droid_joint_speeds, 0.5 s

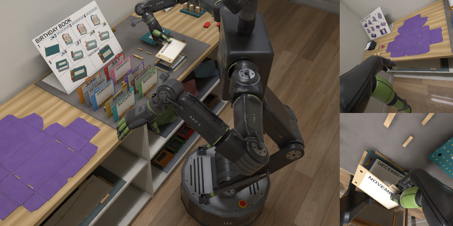R joints 79 66 -98 68 -64 109 -141, 324 -406 893, -82 55 -17, 10 -15 -98, 0, tips 16 43 124, 22 54 127, 4 53 125, -12 52 121, -28 49 110. L joints 91 88 -61 119 85 -84 31, 402 390 1098, 0 0 -100, -100 0 0, 96, tips 15 12 123, 21 -106 124, 4 -106 125, -13 -107 122, -28 -104 102. Torso joints 395. Base. Camera 274 1145 1990, 2 -69 -73, -100 -2 -2

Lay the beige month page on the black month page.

[-0.09, -0.08, -0.02, -0.15, 0.05, 0.02, -0.05, 1.00, 0.000, 0.000, 0.000, 0.000, 0.000, 0.000, 0.000, 0.000, 0.000, 0.000, 0.000, 0.000, 0.000, 0.000, 0.000, 0.00, 0.00, 0.00, 0.00, 0.00, 0.00, 0.00, 0.00, 0.000, 0.000, 0.000, 0.000, 0.000, 0.000, 0.000, 0.000, 0.000, 0.000, 0.000, 0.000, 0.000, 0.000, 0.000, 0.000, 0.000, 0.000, 0.000]
